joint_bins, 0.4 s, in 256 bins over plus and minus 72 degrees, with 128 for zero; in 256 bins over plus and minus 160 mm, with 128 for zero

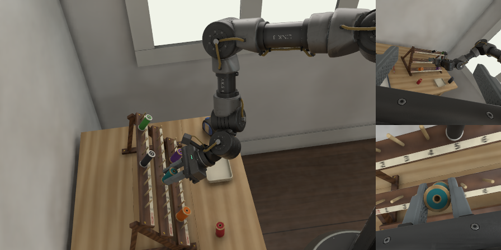R joints 46 75 -115 101 35 -61 -72, 412 -646 161, 59 -60 -54, -71 -70 0, 29. L joints 51 35 -24 109 -58 21 -88, 524 88 566, 7 -99 -7, -92 -10 37, 110. Torso joints 932. Camera 886 -126 1140, -51 -45 -73, -62 79 -6

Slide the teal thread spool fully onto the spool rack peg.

126 124 130 120 122 131 135 52 128 128 128 128 128 128 128 255 128
